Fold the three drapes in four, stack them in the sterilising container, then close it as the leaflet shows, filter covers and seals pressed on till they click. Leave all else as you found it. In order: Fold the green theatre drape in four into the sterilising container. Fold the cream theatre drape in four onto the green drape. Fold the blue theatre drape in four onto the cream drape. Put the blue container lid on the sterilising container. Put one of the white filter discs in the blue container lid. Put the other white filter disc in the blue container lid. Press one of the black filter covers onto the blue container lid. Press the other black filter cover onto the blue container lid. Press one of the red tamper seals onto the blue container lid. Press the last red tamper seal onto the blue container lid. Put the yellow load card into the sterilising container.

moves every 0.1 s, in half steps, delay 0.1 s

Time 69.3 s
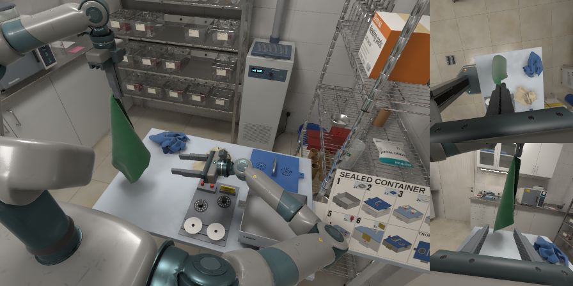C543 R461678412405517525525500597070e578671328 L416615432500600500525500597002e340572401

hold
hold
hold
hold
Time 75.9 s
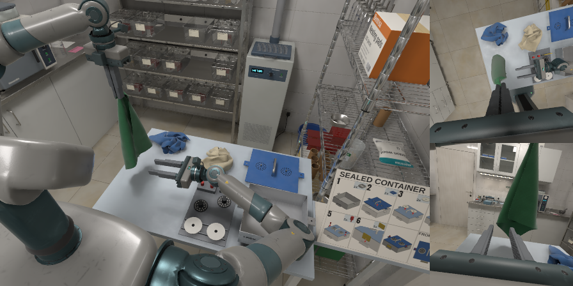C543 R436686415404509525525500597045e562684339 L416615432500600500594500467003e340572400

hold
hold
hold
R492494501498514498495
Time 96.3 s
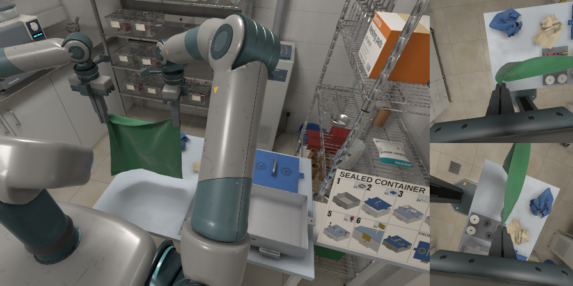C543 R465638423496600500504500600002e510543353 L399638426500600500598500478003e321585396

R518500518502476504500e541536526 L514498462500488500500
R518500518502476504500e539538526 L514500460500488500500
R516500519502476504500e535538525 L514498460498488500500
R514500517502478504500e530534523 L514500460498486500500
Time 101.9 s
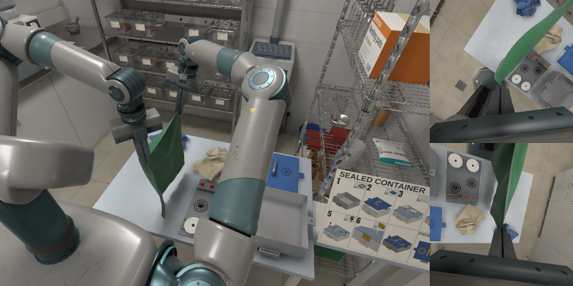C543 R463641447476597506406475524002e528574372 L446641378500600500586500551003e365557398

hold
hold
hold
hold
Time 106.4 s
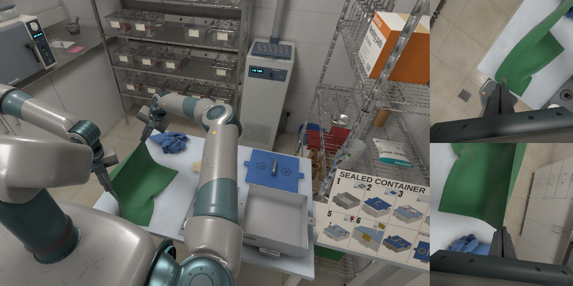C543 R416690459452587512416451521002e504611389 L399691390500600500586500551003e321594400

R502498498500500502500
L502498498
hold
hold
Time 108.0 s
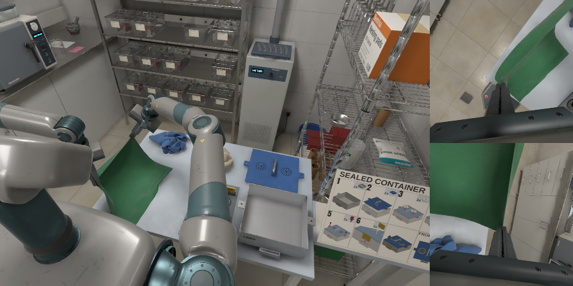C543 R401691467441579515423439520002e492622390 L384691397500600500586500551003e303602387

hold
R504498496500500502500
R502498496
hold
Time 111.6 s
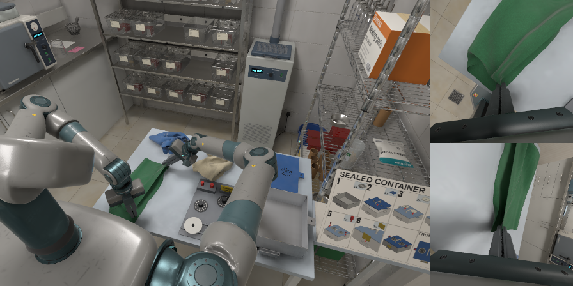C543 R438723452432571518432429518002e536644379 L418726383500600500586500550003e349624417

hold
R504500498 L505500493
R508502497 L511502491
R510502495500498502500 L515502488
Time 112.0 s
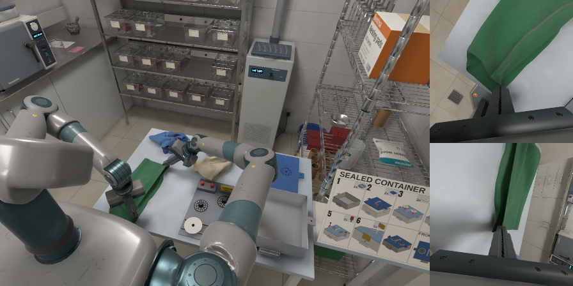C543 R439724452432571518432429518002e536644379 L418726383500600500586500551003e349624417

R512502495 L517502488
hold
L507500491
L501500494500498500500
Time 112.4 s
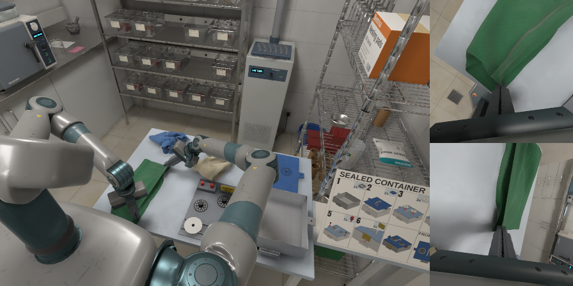C543 R440725451431570517432429518002e537646378 L421727382500600500586500550003e352625418

hold
hold
L500498496
R502496500502500500518 L500498496500500502540
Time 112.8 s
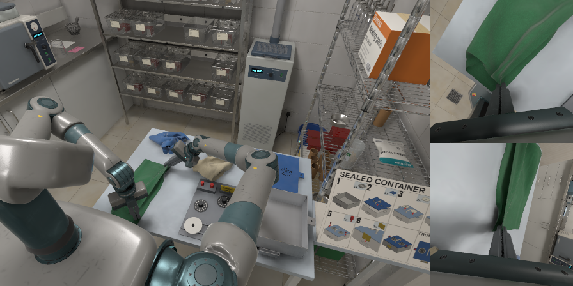C543 R440725451431570517432429518002e537646378 L421727382501600500586499551003e352626418

L500498496500500502540
L500498496500500500540
R500498496500500500500 L500498498500500500512
hold
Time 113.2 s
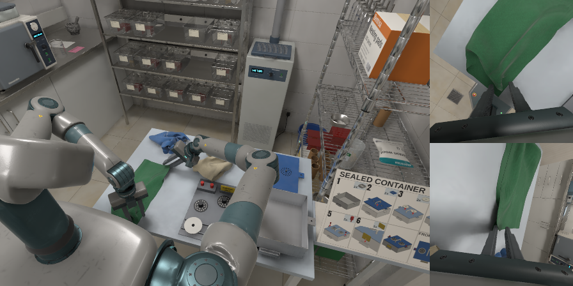C543 R440724452431570518432429517020e537646378 L421727382500600500586500551043e353626418

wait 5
L502500500
hold
hold
hold
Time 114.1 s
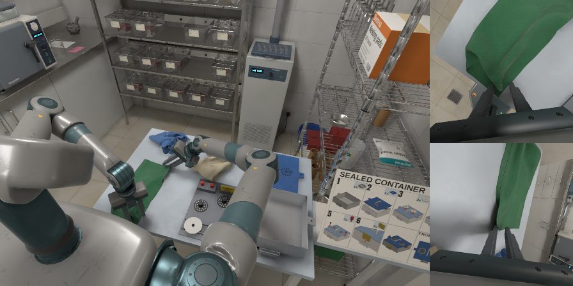C543 R440724452431570517432429517020e537646378 L421727382500600500586500551045e353626418

R514482495 L500478498
R527470491 L500460498
R539458488e535468491 L502442498e496450500
R543454484500502498500e537462490 L500438498500502500500e494442499
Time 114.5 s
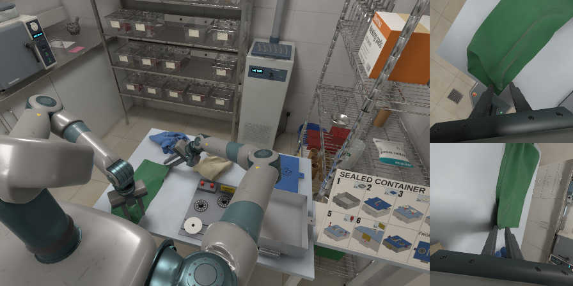C543 R443722451431570518432429517020e539645377 L421724382500600500586500551045e352624418

R537450472493508493500e532430497 L491436509500512500500e479440492
R532446459485516485500 L478438522500524500500e458436484
R527442447478522478500 L467438533500534500500
R527442443475524474500 L461438536500538500500
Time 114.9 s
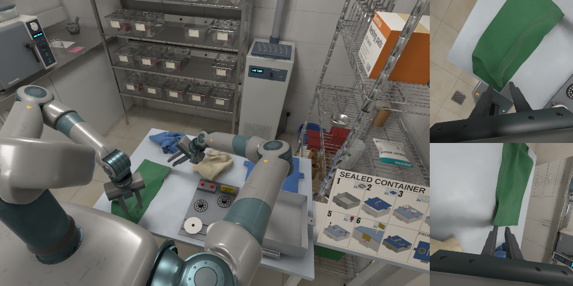C543 R448714447435574518430433524020e545634376 L419714384500600500590500544045e349615417

R528442441473526472500 L461438538500538500500
R530444439473526472500 L461438538500538500500
R530442439473526472500 L464438540500540502500
R529446443475524474500 L465442538500538502500
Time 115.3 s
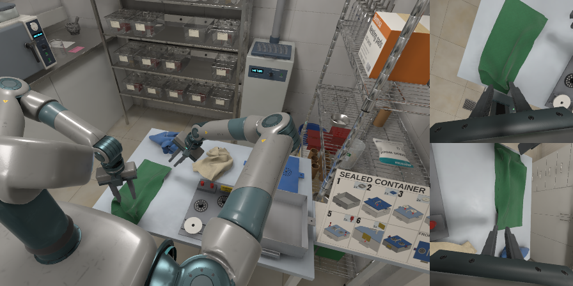C543 R453705438449585515426448542020e543610377 L413704390501600500597499524045e339605412

R520458458482518482500 L476456526500528502500
R514476475
hold
L500496500500502500500
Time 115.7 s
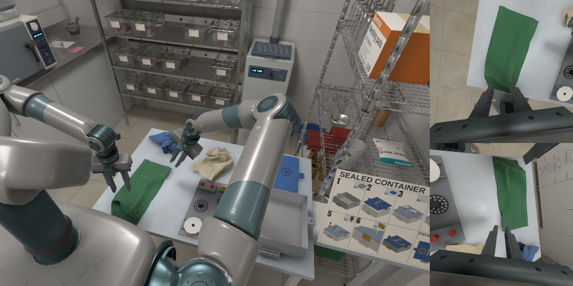C543 R455700432459590512426459554020e539594376 L409698395500600500599500510045e332599408

hold
hold
hold
R500498496
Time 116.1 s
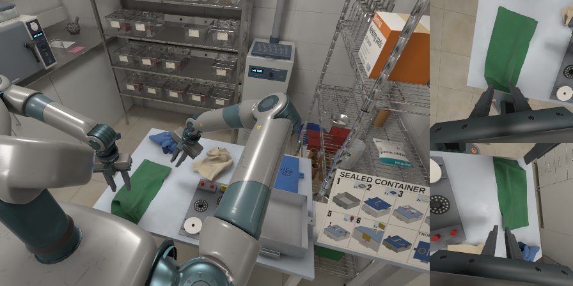C543 R456699432459591511426460554020e538594376 L409698395500600500600500509045e331599407

hold
R500500496
R498500496
hold
hold
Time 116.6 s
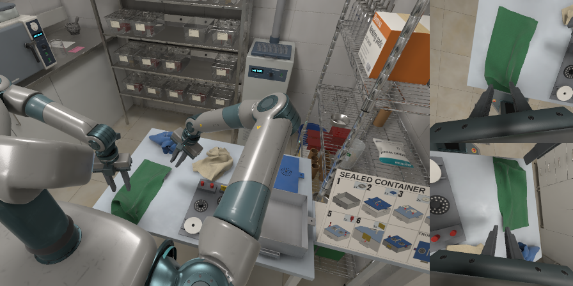C543 R456700432459591511426460554020e538594376 L409698395500600500600500510045e331599407

hold
hold
R491504491496514498526 L499506508498488498500
R479510486490528497500 L494514519494474497500
R468516481487538495500 L491520529491464495500
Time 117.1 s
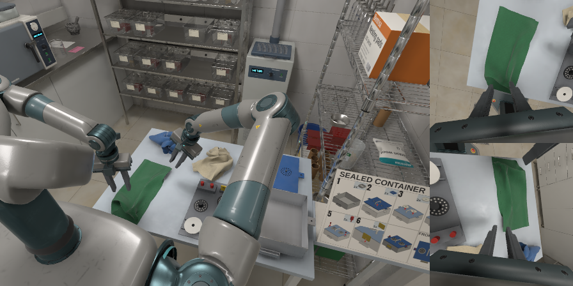C543 R455700431460591511428461557041e538594376 L409698396500600499599500512045e331599407

R464518479485544493500e433476519 L487522533491460493500
R466520479485544493500e437486518 L489522533491458493500
R468520479485546493500e443496518 L489522533491458493500
R468520477485544493500e443496516 L491522533491458493500
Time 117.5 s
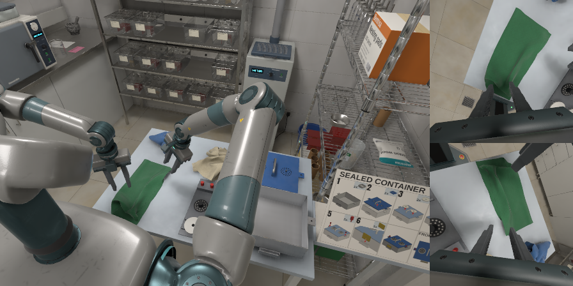C543 R449703429466593512442469575046e528588379 L406702401505600495594497534045e325604405

R466520477485546493500e445502515 L491522533493458493500
R464520477485544495500e447506515 L491522533493458493500
R464520477487546495500e451514517 L491522533493458493500
R465520475487544495500e455518516 L491522533491458495500
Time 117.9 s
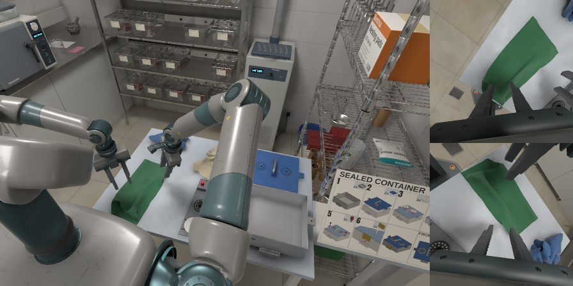C543 R444707425472595512462477589046e518587381 L405706407511599492584496555045e320608403

R465520475485546493500e457522516 L491522533491458495500
R465520475485544493500e459528516 L491522535491458495500
R466518477485546493500e461532516 L491522535491458493500
R465518475485544493500e457528514 L491522535491460493500
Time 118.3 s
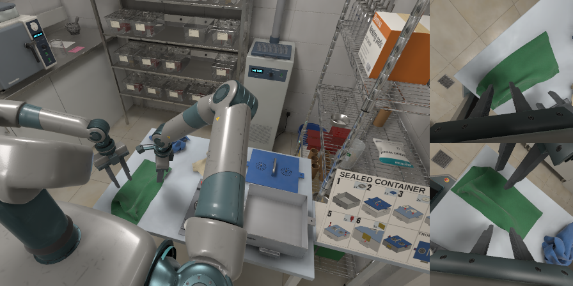C543 R438710422478597511484485598046e511589383 L403710412516598490569497573045e317611401

R465518475485544495500e459530514 L489522535493460493500
R465520475485544495500e465534513 L491520535493458493500
R465520475487546495500e469544515 L491522533493458493500
R463520475487546493500e473550515 L491520535491458493500
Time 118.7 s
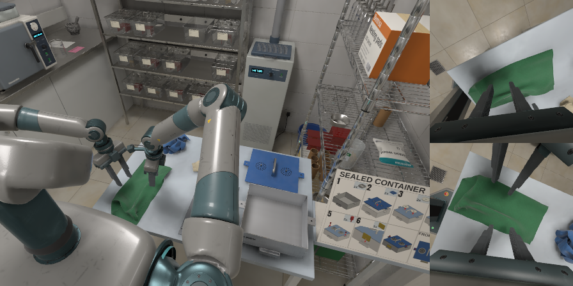C543 R432714419484598507508494599046e505593385 L402714418522597489550498586045e313614399

R465518475487542493500e475554514 L491520535493460495500
R474512482489530495500 L494514525494472497500
L497508512498484498500
R495500494498508500500
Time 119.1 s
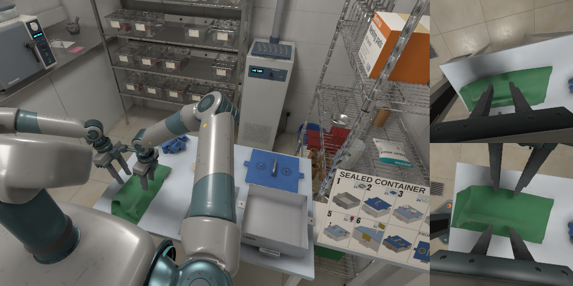C543 R427716415488599504529500596046e500600387 L400717423527596490532501595045e311617397

hold
R502498496
hold
hold
R504536498e505546508 L500532498
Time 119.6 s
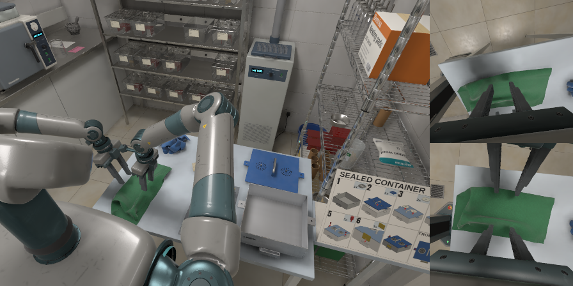C543 R427717415488599504531500595046e500601387 L400717424528596491531500595045e311617397

R504566498e509578511 L502562496
R506568497500498500500e507580511 L502564496
hold
hold
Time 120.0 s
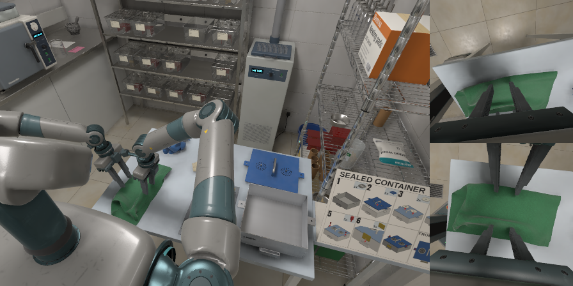C543 R427724415488599503531501595046e501609389 L400724424528596490531501595045e313621398

R500502496502500500500
R500498496
hold
hold
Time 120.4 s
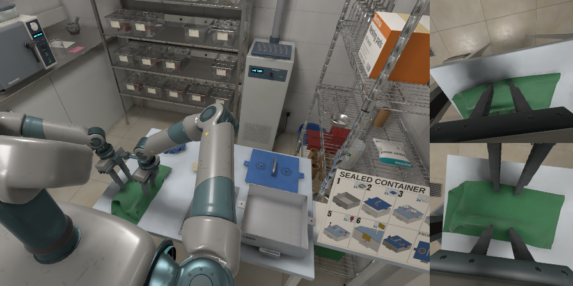C543 R427726415489599504531500595046e501611389 L400726424528596491531500595045e313622399

L502500498
R502502498 L502502498
hold
R500506496 L504504498
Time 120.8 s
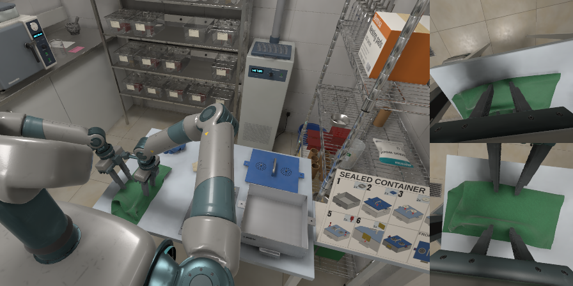C543 R427726415489599504531500595046e501611389 L400726424528596491531500595045e313622399

R500506498 L504504498
R500506498
R502506498
R500504498 L502500496
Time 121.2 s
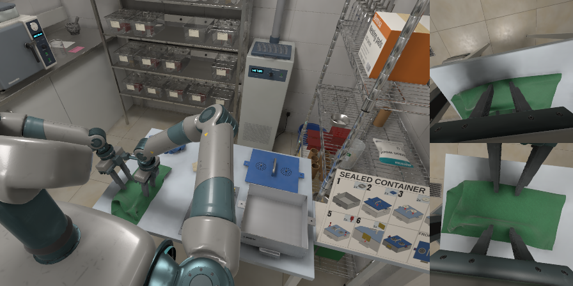C543 R427728415489599504531500595046e501612389 L400727424528596491531500595045e314622399

R500504498 L502500496
R500504498
L502500498
R502504496 L502500498
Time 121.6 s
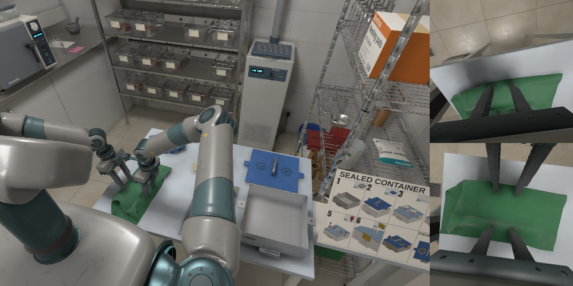C543 R427728415489599504531500595046e500613389 L401727424528596491531500595045e314622399

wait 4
L502500498
hold
L502502498
hold
hold
hold
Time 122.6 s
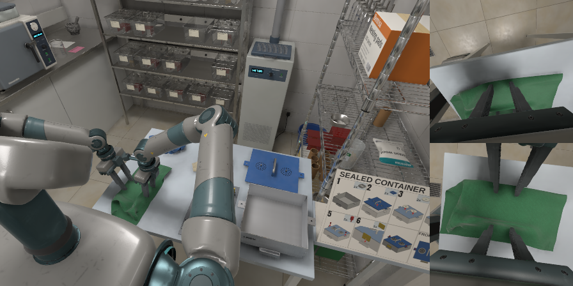C543 R427728415489599504531500595046e500613389 L401728424528596491531500595045e314623399

hold
R500504498500500500493 L502502498500500500493
hold
R502502498500500500493 L502502498500500500493
hold
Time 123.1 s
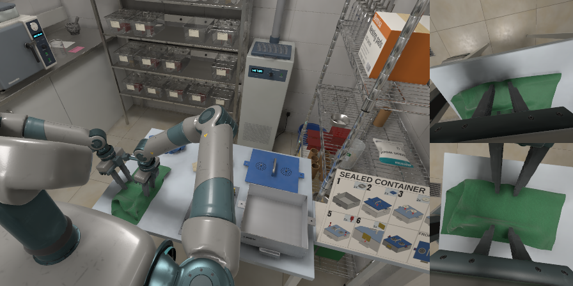C543 R427728415489599504531500595032e500613389 L401728424528596491531500595030e314623399

R502504498500500500493 L502502496500500500493
hold
R502504498500500500493 L502502496500500500493
hold
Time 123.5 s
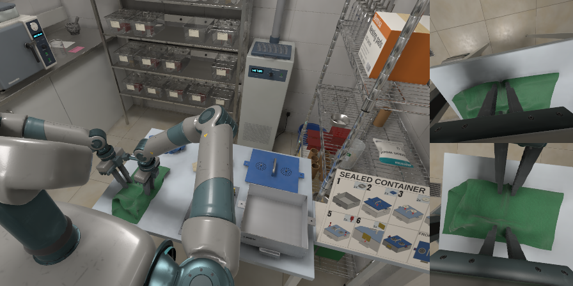C543 R427728415489599504531500595025e500613389 L401728424528596491531500595024e314623399

R502502496500500500493 L502502498500500500493
hold
R502504496500500500496 L502502498500500500497
hold
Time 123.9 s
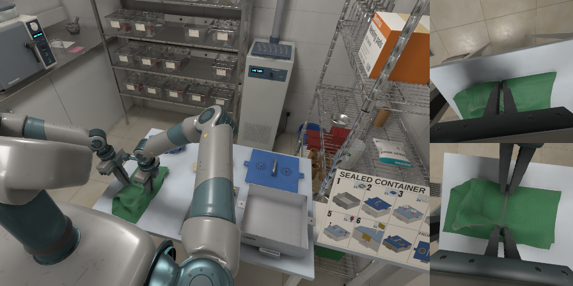C543 R427728415489599504531500595006e500613389 L401728424528596491531500595005e314623399

R502504498500500502497 L502502496500500500497
hold
hold
R502504498500500500500
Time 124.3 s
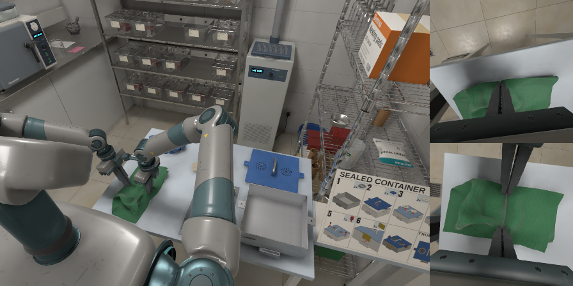C543 R427728415488599504531500595002e501613389 L401728424528596491531500595003e314623399

R502504498500500500497 L502504498
L502502498500500500504
hold
R502504498500500500504
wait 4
L502504498
hold
hold
hold
R502496498
R502490498
hold
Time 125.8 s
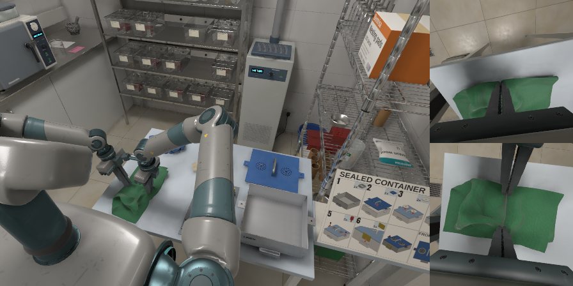C543 R427728415489599504531500595002e501613389 L401728424528596491531500595004e314623399

hold
hold
hold
hold
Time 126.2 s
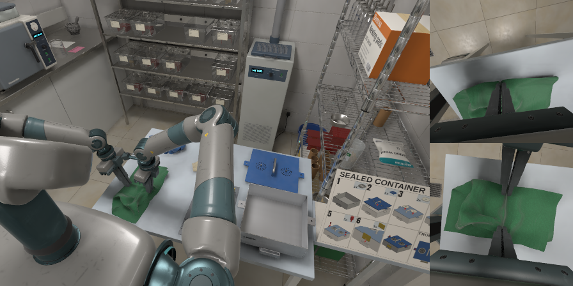C543 R427727415488599504531500595002e501612389 L401728424528596491531500595004e314623399

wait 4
R506494497500500500540
R510492497500500500540
R520492494500500500539
R525494492
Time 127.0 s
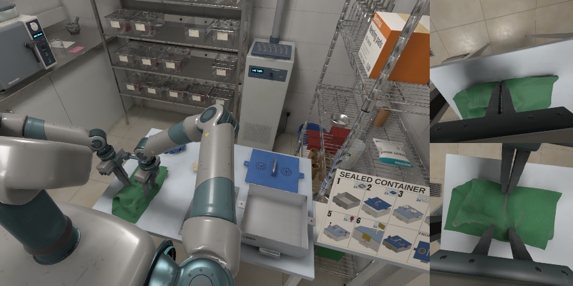C543 R428727415489599504531500595042e501612389 L401728424528596491531500595004e314623399

R523502492
R513506493
R506508495
hold
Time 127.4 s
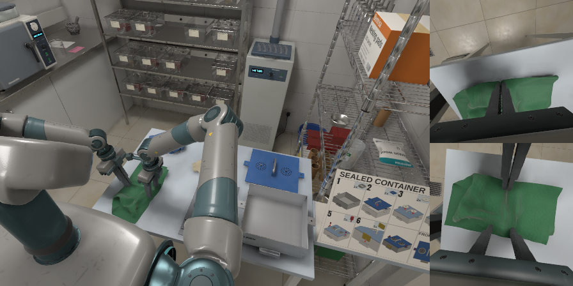C543 R431727414488599504531500595050e504611389 L401728424528596491531500595004e314623399

hold
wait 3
R502502498
hold
R502504498
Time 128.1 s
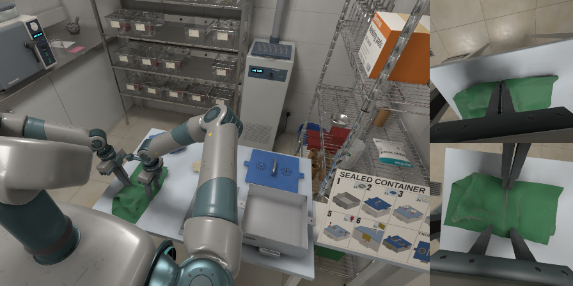C543 R431728414489599504531500595050e504612389 L401728424528596491531500595004e314623399

R500504498
R500504498
hold
hold
R500504498
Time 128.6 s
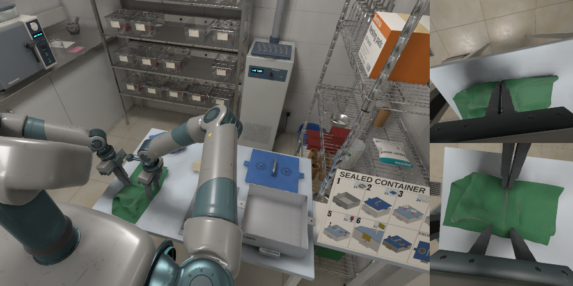C543 R431728414489599504531500595050e504612389 L401728424528596491531500595004e314623399

hold
hold
R502504496
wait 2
R500498496
R500494496
hold
R502494498
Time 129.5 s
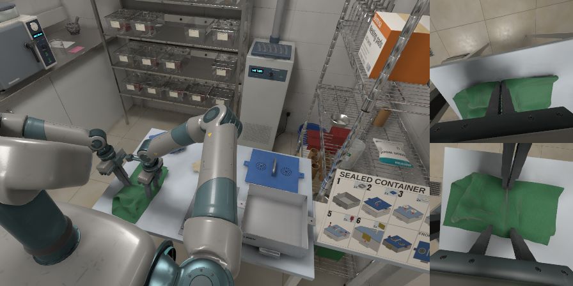C543 R430728414489599504531500595050e504612389 L401728424528596491531500595004e314623399

hold
hold
hold
R502496498505500510516
R504492500508500517500
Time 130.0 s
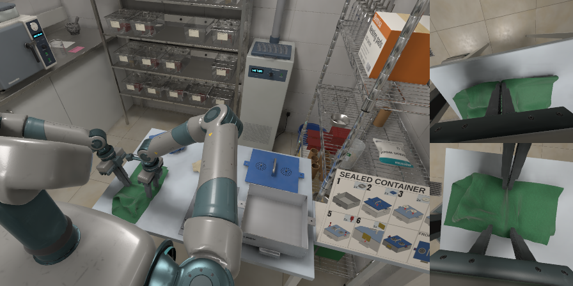C543 R430728414489599504531500595050e504612389 L401728424528596491531500595004e314623399

R506490499510500525500
R506490497511500527500
R504496498508500521500
R504502496
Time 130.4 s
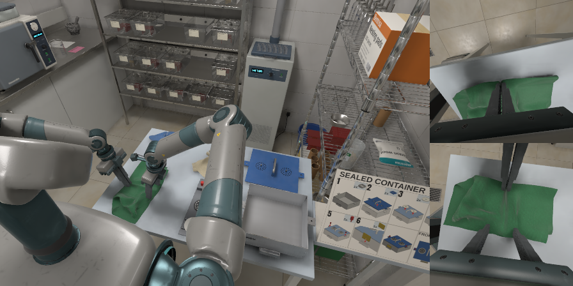C543 R431726415478597508531499595066e512611388 L401728424528596491531500595004e314623399

R500504496
R502504498 L500502496
hold
R502500498
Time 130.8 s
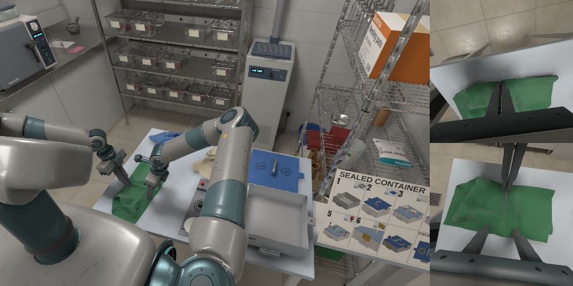C543 R431727414473596510531499595066e516612387 L401728424528596491531500595004e314623399

hold
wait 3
R500500498
R500504498
R500506498
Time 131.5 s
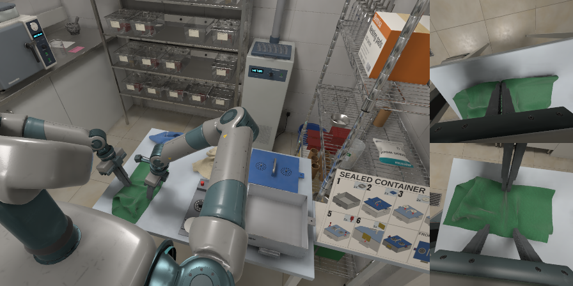C543 R431727414473596510531499595066e516613387 L401728424528596491531499595004e314623399

R500506498
R498506498
hold
hold
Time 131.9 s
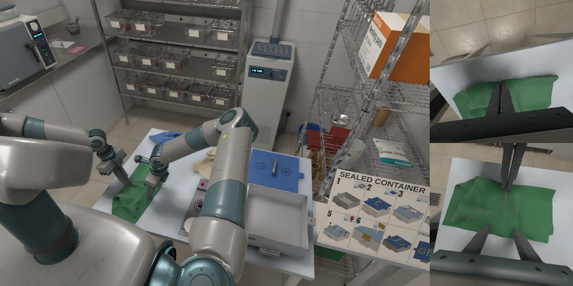C543 R431728415473596510531498595066e515613387 L401728424528596491531499595004e314623399

L502502498498500500500
hold
hold
hold
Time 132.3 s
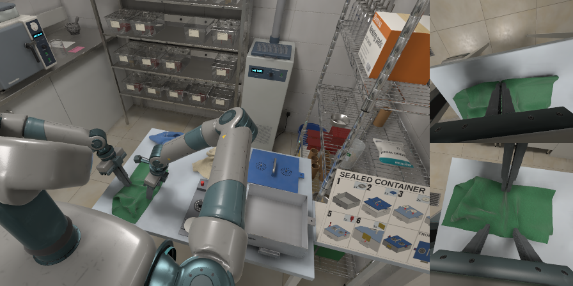C543 R431728415473596511531498595066e515613387 L401728424528596491531500595004e314623399

R502504496
hold
hold
R502504496498500500493
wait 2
R502506496498500500493
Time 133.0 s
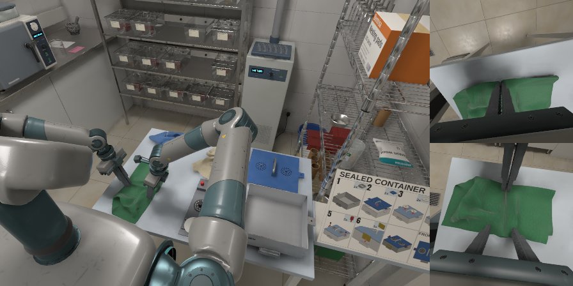C543 R431728415473596511531498595059e515613387 L401728424528596491531500595004e314623399

hold
R502506496498500500493
hold
R502504496498500502493
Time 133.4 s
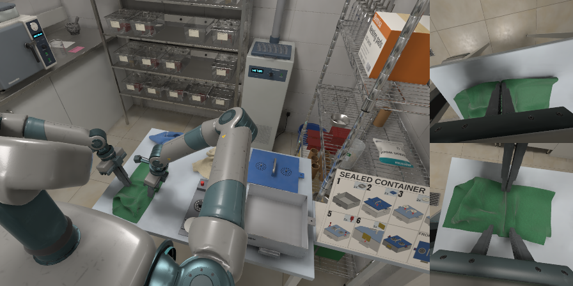C543 R431728415473596511531498595045e515613387 L401728424528596491531500595004e314623399

hold
R502506496498500500493
R502506496498500500500
R502506496498500500493
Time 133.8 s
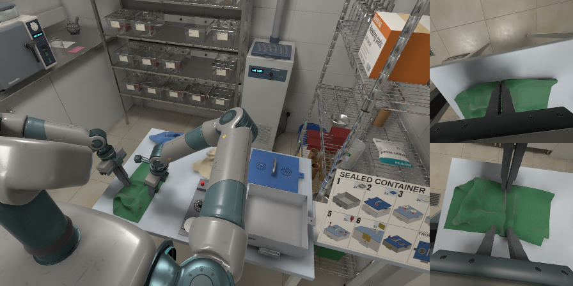C543 R431728415473596511531498595032e515613387 L401728424528596491531500595004e314623399

hold
R502506496498500500493
hold
R501506494498500500493
